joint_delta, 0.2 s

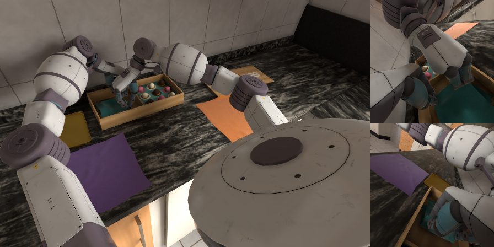R joints 123 23 -78 68 -67 76 129, 853 27 56, -1 0 -100, -8 100 0, 0, tips 23 49 151, 26 68 153, 9 55 79. L joints 124 19 -76 48 111 -79 -58, 950 39 58, 1 0 -100, -7 100 0, 0, tips 21 -47 154, 25 -66 155, 9 -56 79. Torso joints 302. Base. Camera 102 182 662, 61 -38 -70, -47 -88 7

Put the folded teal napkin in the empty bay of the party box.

R499504501499501502496500t501511496i501491497m500500500 L500494500496498501502500t502478492i503521492m500500500 B500500500
